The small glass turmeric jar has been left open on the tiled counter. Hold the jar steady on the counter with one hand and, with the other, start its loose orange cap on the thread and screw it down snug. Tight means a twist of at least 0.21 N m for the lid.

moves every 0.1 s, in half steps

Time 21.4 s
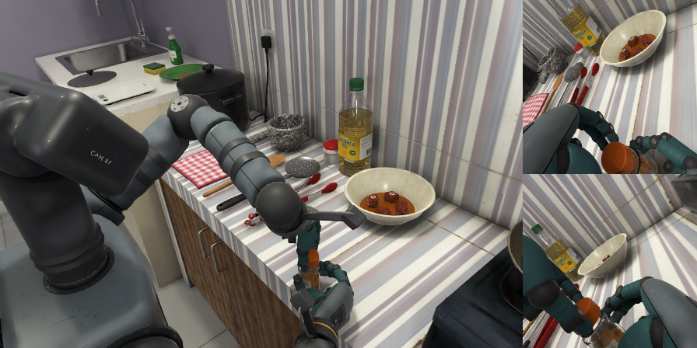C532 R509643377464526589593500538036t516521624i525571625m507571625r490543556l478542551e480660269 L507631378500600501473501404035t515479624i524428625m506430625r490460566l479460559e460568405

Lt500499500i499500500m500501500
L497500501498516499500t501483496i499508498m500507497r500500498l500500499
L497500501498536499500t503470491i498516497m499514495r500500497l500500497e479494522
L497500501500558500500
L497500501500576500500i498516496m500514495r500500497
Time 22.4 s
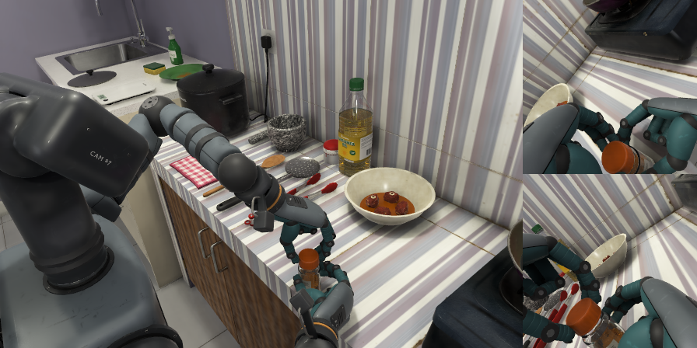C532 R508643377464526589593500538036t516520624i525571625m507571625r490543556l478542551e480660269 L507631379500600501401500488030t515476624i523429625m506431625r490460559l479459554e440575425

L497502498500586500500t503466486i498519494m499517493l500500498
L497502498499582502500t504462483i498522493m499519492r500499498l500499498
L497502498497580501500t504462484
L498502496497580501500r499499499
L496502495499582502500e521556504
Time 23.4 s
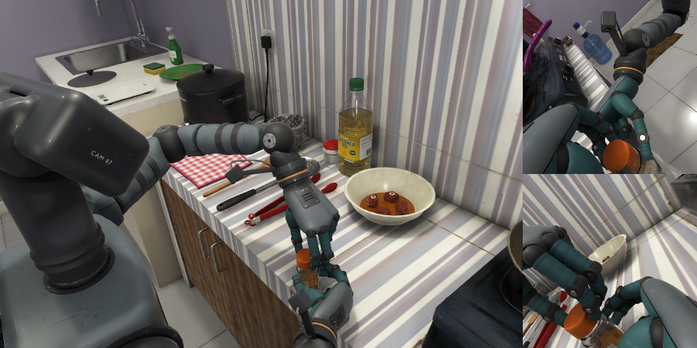C532 R508643377464526590593499537035t516519625i524569625m507570624r490543556l478542551e479661269 L508631379502600500453501588029t522475624i523429625m505434624r490457556l478458551e440593429

Lt493462483
hold
Rt502530491i498488497m499490498 Lt497475492i499515496m500510496
Rt500507499i499497500m500498500 L493502493501500503500t498494499i500504499m500503499
Rt500499500i500501500m500501500 L493502493501498503500t500501500i500499500m500499500
Rt500499500i500502500m500502500 L493502496500496504500t500501500i500499500m500498500
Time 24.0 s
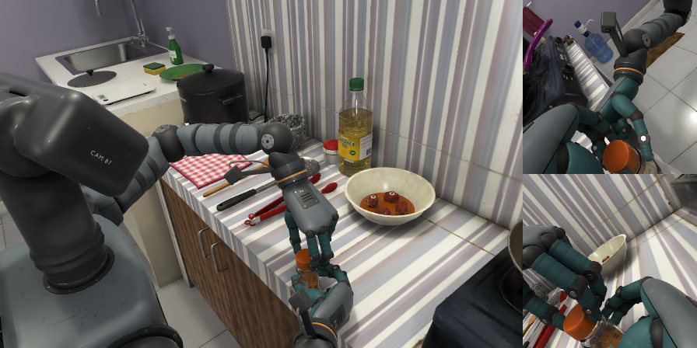C532 R508643377464526590593499537039t516516625i524570625m507571624r490543556l478542551e479661269 L507631379501600500451500587032t522478624i523427625m505433625r490457556l478458551e439593430

Rt500500499i500503500m500502500 L495504497500496504500t499501500i500498500m500497500
Rt500500499i500503500m500502500 L497502498501494503500t500501500i500498500m500497500
Rt500495499i500507500m500507500r500499502l500499501 L497502498500494500500t498507500i500493500m501492501r500501502l500501501
Rt499491500i500512501m500513501r500500504l500500503 L497500498500494500500t496513500i500488500m501485500r500503503l500501503
Rt499488500i500517501m499517501r500499505l500499503 L497496498500494500500t495516500i500484500m501481500r500502506l501503504
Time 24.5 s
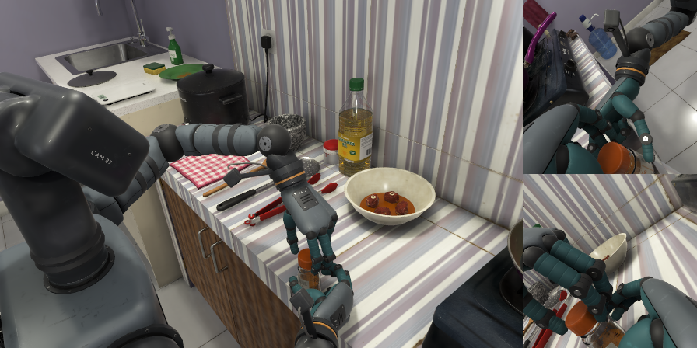C532 R509643377464526589593500538056t516509624i524580626m507581625r490543559l478541553e480660269 L507631378500600500446500584052t520486624i523418625m506421625r490459558l478460552e439592430

Rt499489500i500516500m499516501r500499503l501498506 L498488499500496496500t495515500i500485500m501483500r500501504l501501506
R500498496i499509499m499509500r501497504 L498478499501496491500i500492500r500500503l501500504
R503494488t500497500r500498504l501500503 L494464499501494487500i500498500r500499504l501500502
R508488476l500500502 L489454498500492481500t499502500m500499500l500500502e471480508
R512480462r500500502 L482452498502492475500r500500502e458478511
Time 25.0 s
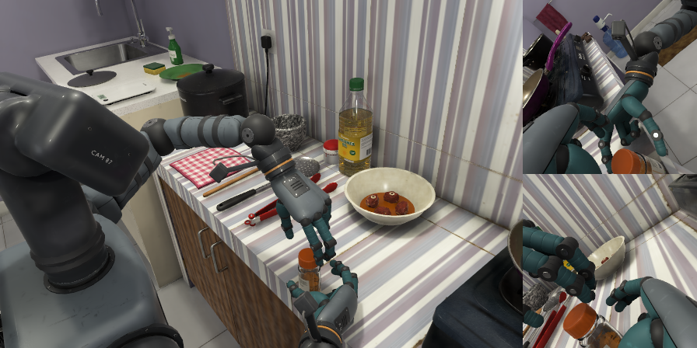C532 R510641374464526589593500538077t515501624i523592625m506593625r490540564l478540558e481659266 L506623378512599501442507581076t515499624i523407626m506408625r490459564l479461558e434589431

R516474451t500501500r500500502 L476454497501492472500r500500502l500500502
R520468446l501500501 L472460496501490472500
R521462447 L470468495501490472500
R519462451l501500501 L470474495500492474500
R515466457 L474478496501494479500r500501500
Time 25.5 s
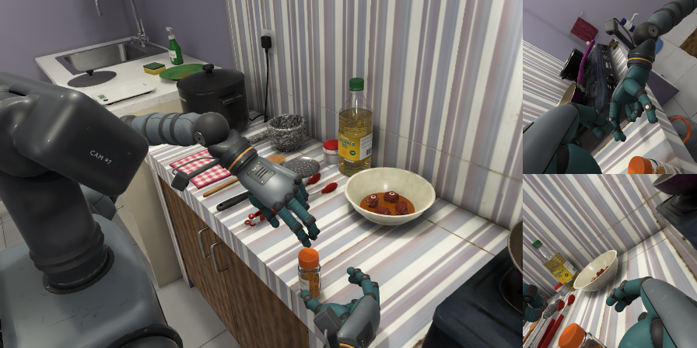C532 R516632360464526589593500538076t515501624i523592625m506593625r490540566l479539560e487647251 L500613378537593504439521576076t515499624i523408626m506408625r490459566l478461559e419587435

R511478471 L480484497501494487500
R505486484 L489492498501496491500
R503494492 L496498500
hold
R498500499
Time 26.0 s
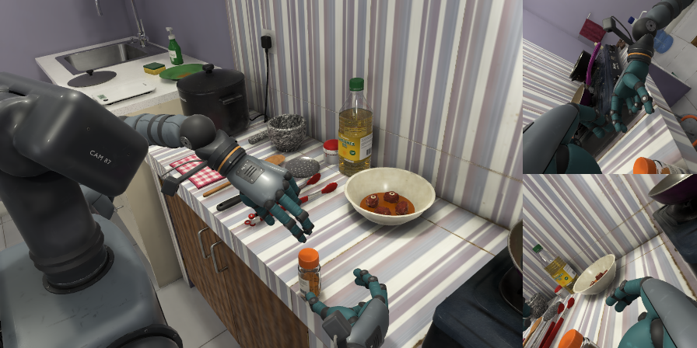C532 R517629356464526589593500538076t515501624i523592625m506593625r490540566l479539560e488642246 L498612377542591505438524575076t515499624i523408626m506408625r490460566l478461559e414587435

hold
hold
hold
hold
hold
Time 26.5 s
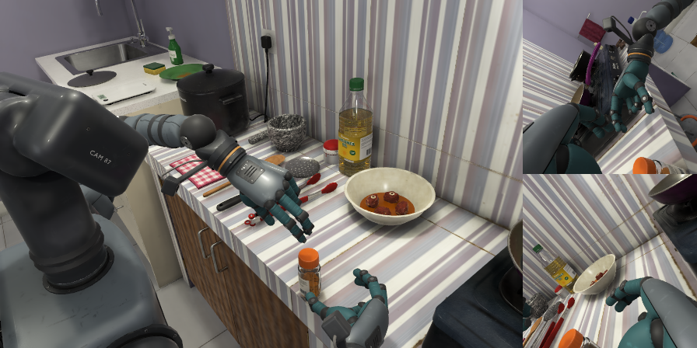C532 R517629357464526589593500538076t515501624i523592625m506593625r490540566l479539560e488642246 L498612377542591505438524575076t515499624i523408626m506408625r490460566l478461559e415587435

hold
hold
hold
hold
hold
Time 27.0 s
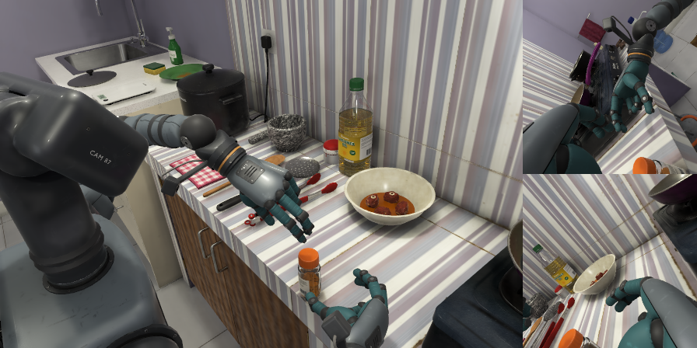C532 R517629357464526589593500538076t515501624i523592625m506593625r490540566l479539560e488642246 L498612377542591505438524575076t515499624i523408626m506408625r490460566l478461559e415587435

done
